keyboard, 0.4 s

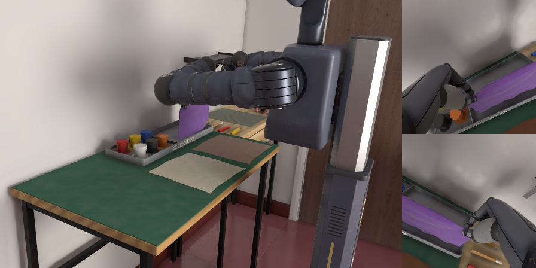R 43 374 1687, -19 97 -12, -86 -11 50, 0, tips 14 39 126, 16 53 126, 7 45 63, -10 43 56, -22 42 50. L -52 375 1519, 1 97 23, 86 11 -49, 0, tips 16 -38 125, 17 -52 126, 6 -45 63, -10 -43 56, -22 -42 51. Base. Camera 541, 2 31 95, 100 -5 0

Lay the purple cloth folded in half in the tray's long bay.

R> a6 f22 w3 L> a6 f21 w3
